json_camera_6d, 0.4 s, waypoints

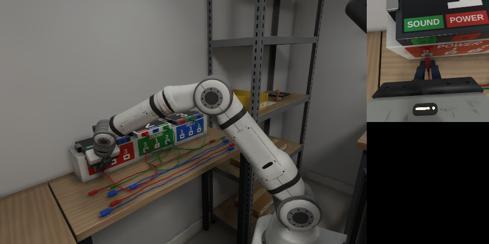R -328 182 860, -34 66 67, 75 -24 61, 15. Camera 481, -5 -95 -31
{"arm": {"position": [-0.328, 0.182, 0.860], "rotation": [-0.567, -0.714, 0.412, 0.751, -0.242, 0.614], "gripper": 0.015}}

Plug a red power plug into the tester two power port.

{"arm": {"position": [-0.334, 0.180, 0.866], "rotation": [-0.566, -0.715, 0.411, 0.751, -0.242, 0.614], "gripper": 0.000}}
